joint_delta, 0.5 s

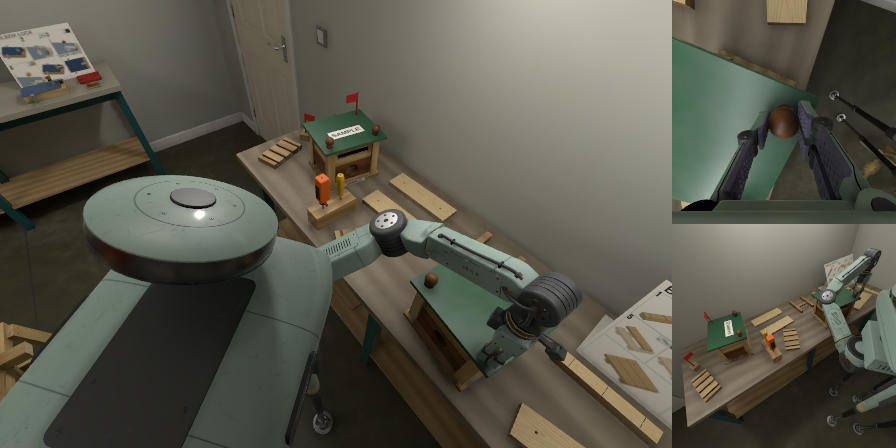R joints 52 109 70 75 -104 -113 162, 210 -549 244, 0 -1 -100, -91 42 -1, 33. Torso joints 614. Base. Camera -102 -267 957, 63 16 -76, 24 -97 0

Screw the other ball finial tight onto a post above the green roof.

R501500499499500499506523 B500500500
